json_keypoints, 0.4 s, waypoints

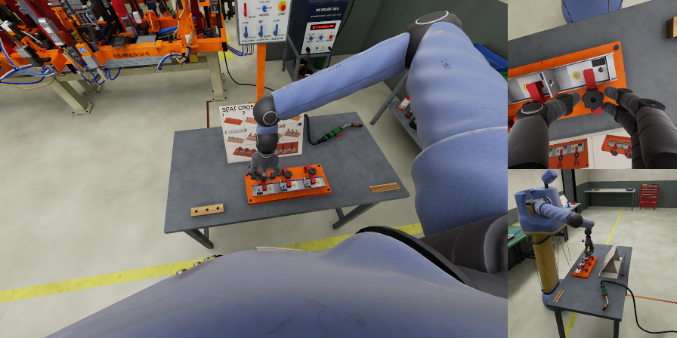R 532 -117 107, 0 0 -100, 28 96 0, 39, tips 0 -32 177, 15 29 178, -15 30 178. Base. Head -8 58. Camera 125 -15 846, 52 -7 -85, -14 -99 0
{"arm": {"points": [532.3, -116.9, 227.2, 523.5, -145.0, 107.2, 540.2, -88.7, 107.2], "thumb": [0.0, -31.8, 177.0], "index": [15.2, 29.0, 178.3], "middle": [-15.2, 29.9, 178.3]}, "base": [0.0, 0.0, 0.000], "head": [-0.139, 1.013]}

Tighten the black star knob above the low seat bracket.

{"arm": {"points": [533.9, -116.5, 227.7, 547.2, -142.2, 107.6, 520.3, -90.5, 107.7], "thumb": [0.0, -31.3, 176.9], "index": [15.2, 29.6, 178.4], "middle": [-15.2, 30.5, 178.5]}, "base": [0.0, 0.0, 0.001], "head": [-0.124, 1.008]}
